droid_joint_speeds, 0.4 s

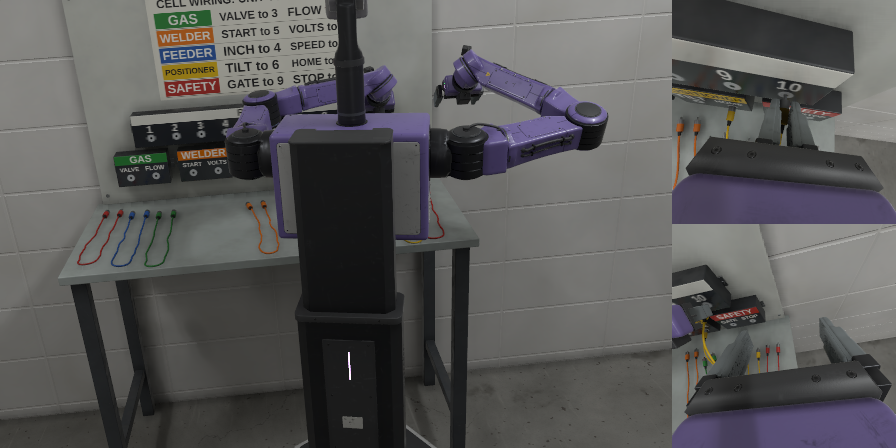R joints 98 72 103 125 45 76 25, 555 -224 1108, 79 18 -59, 23 -97 0, 94. L joints 95 13 94 83 14 109 47, 641 13 1032, 70 16 -70, 23 -97 1, 15. Torso joints 701. Base. Camera -1446 -211 1628, 90 16 -41, 15 -99 -6

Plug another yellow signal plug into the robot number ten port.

[-0.01, -0.02, -0.01, -0.03, 0.00, -0.01, 0.00, 0.00, -0.03, -0.04, 0.02, -0.16, 0.02, -0.10, -0.05, 1.00, 0.000, -0.001, 0.000, 0.000]
